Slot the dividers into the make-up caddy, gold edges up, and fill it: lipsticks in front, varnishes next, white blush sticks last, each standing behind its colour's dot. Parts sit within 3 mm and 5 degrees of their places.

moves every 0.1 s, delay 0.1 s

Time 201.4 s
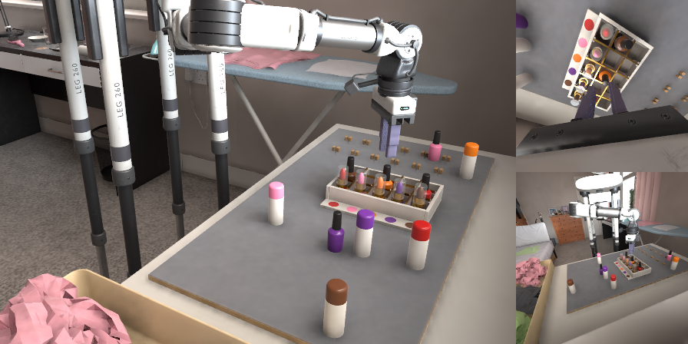C525 R568602486501600501484500599025e484530453

R468495455e458498494
R467499454
R466500454499500501500
R466501454e463501500
R467502454e465502501
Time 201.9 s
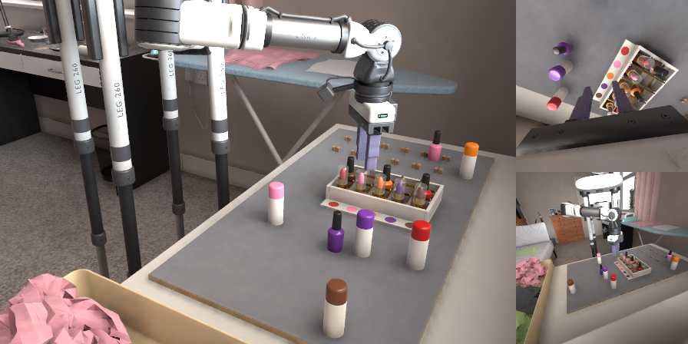C525 R550598461500600500484500599037e463529450

R468505455e468503502
R474514463
R481522473
R490521486
R496515495
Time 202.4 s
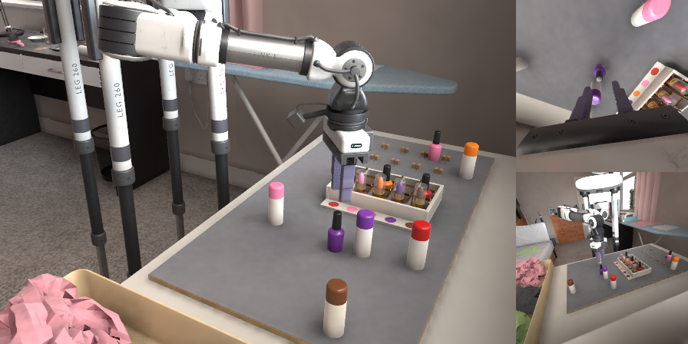C525 R537603442500600501484499599037e448533450

R500507500
hold
hold
hold
R500507500
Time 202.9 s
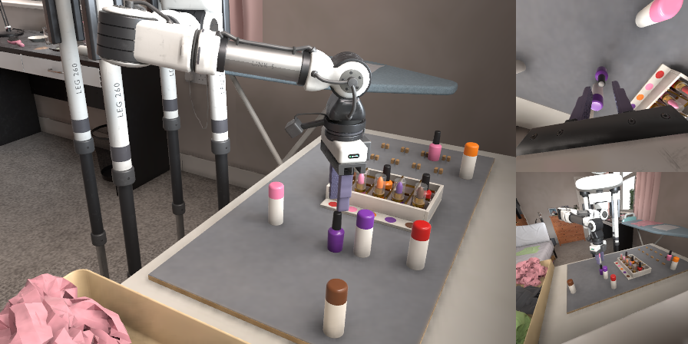C525 R536607441500600500484500599037e447535450

R500515500
R500521500e501507499
R500522500
R500516500
R500509500
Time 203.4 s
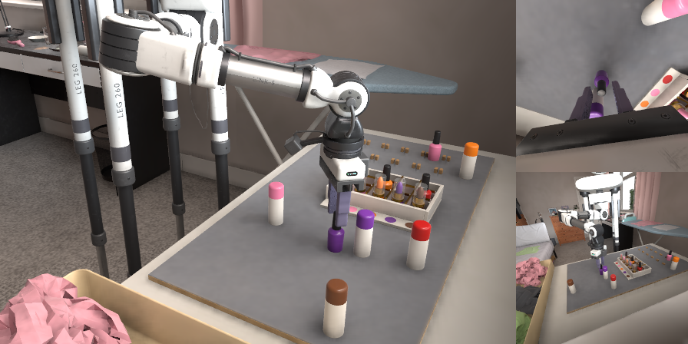C525 R536616441500600500484500599037e448538449

R500504500
hold
hold
R500500500500500500475
hold
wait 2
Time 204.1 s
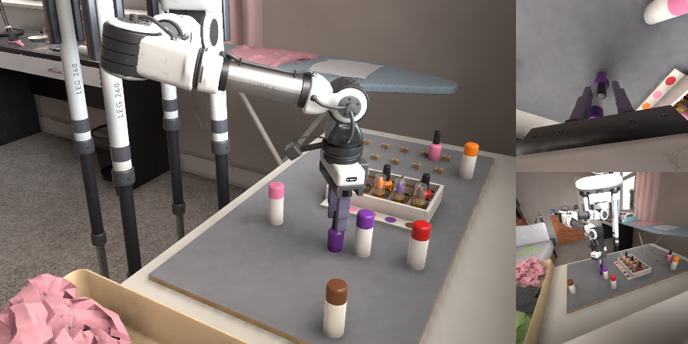C525 R536618441500600500484500599030e448540449

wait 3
R500499500500500500494
hold
R500500500
hold
R500498500
R500487500
R501474501
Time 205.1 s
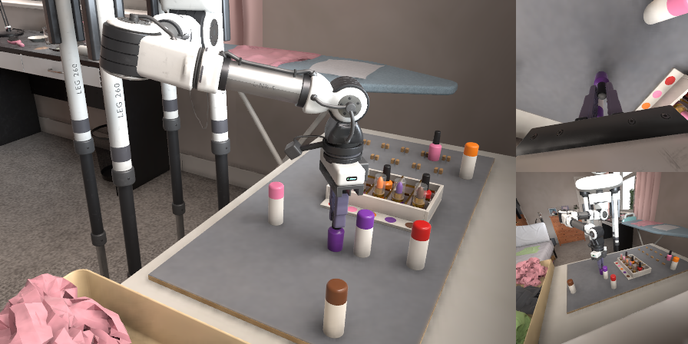C525 R536617441500600500484500599016e448540449

R505460504e502479502
R510453510e506473503
R520455519e516475502
R529465528e526482501
R536476534e535487500
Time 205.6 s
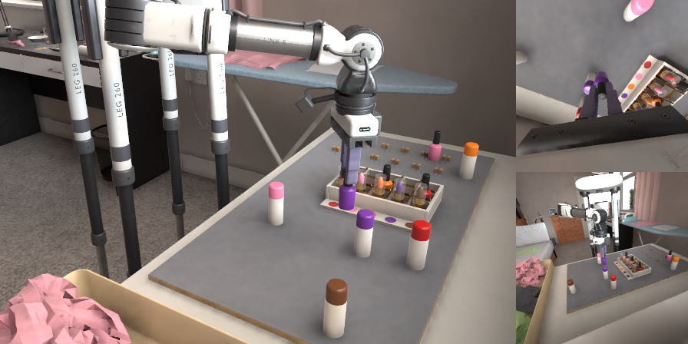C525 R542596447500600500484500599016e451529450

R539486537e541491501
R541493539e543495502
R541498539e545498504
R541500539e545499506
R540500538e545501508
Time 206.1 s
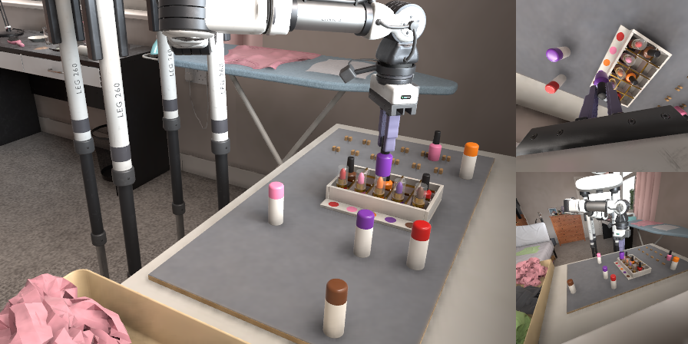C525 R561590465500600500484500599016e472525452

R537502536e544503510
R532505531e537504510
R519508518
R506509506
R500507500
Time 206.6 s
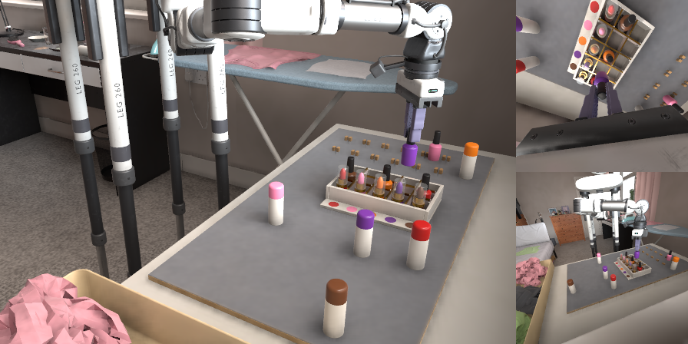C525 R579593482500600500484500599016e492526456

hold
hold
hold
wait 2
R500508500
R500519500
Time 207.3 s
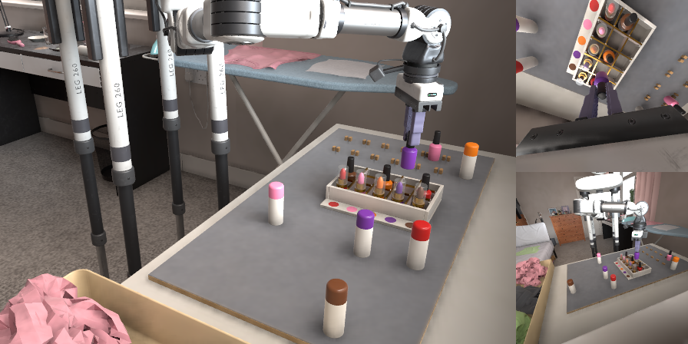C525 R579594482500600500484500599016e493527456

R500532500e501516497
R500539500e501518497
R500538500501500499500e502516498
R500531500e503514499
R500519500500500500500e501511499
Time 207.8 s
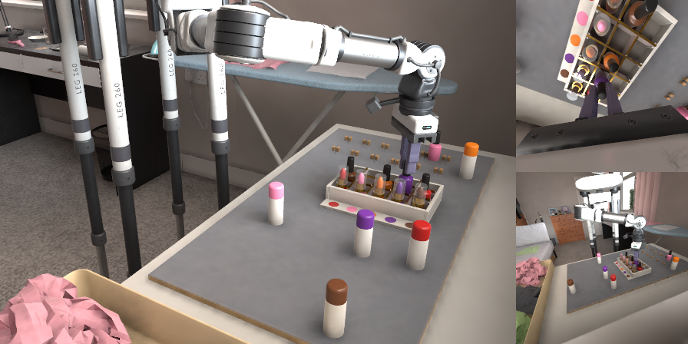C525 R578612482500600501484499599016e494535455

R500509500499500500510e502506500
R500503500500500500508e500501500
hold
R500499500500500500500
hold
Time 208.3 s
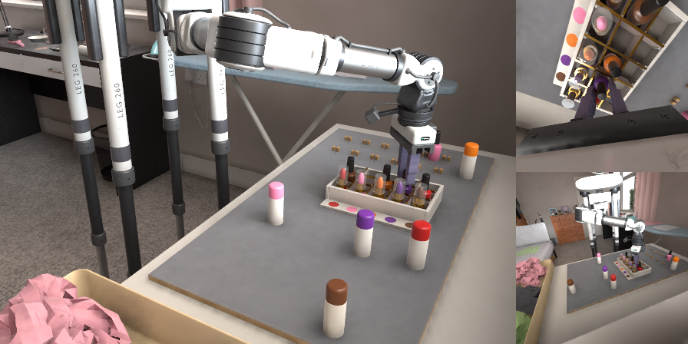C525 R579616482500600501484499599024e494538455

hold
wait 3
R500489500
R500477500
R501466502
R504462507500500500512e502480504
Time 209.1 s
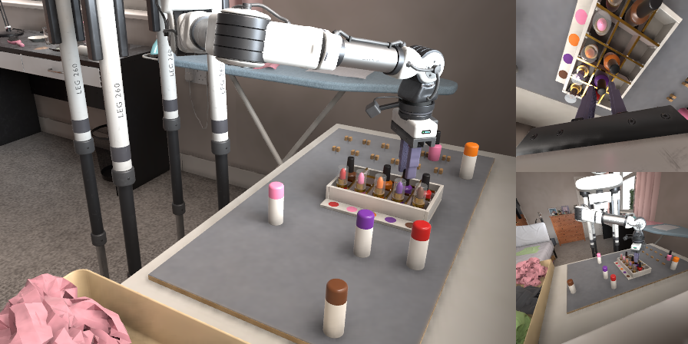C525 R579611482500600500484500599024e494536455

R512470520e515483509
R520482533e526490513
R525493542e534497517
R526498544e537499520
R526500545e536502521
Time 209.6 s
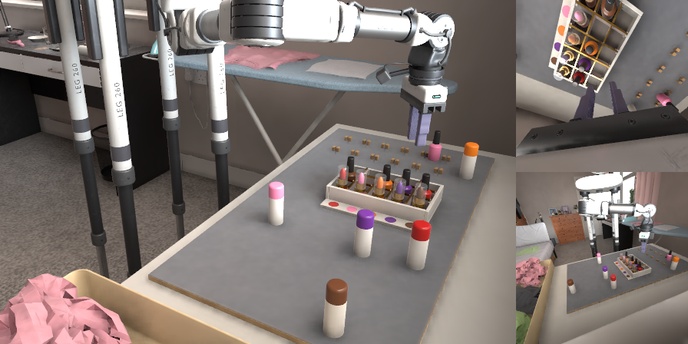C525 R586598495500600500484500599035e503529460

R527500545e537502524
R527500545500500500500e537503527
R527500545e535503529
R527500545e533502531
R527500545
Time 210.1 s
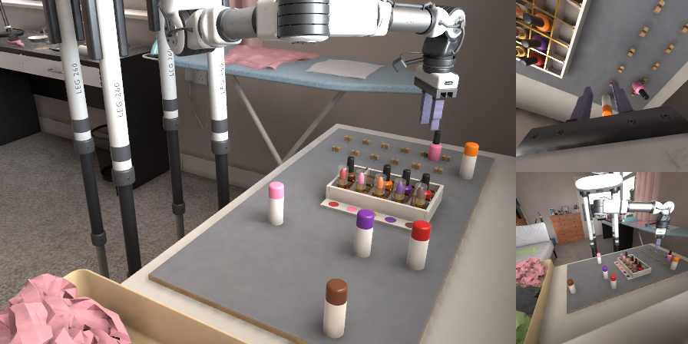C525 R600598519500600500484500599036e522530474

R527502544
R526506543
R521514535e523510531
R515521525e516511523
R508520512e508509512
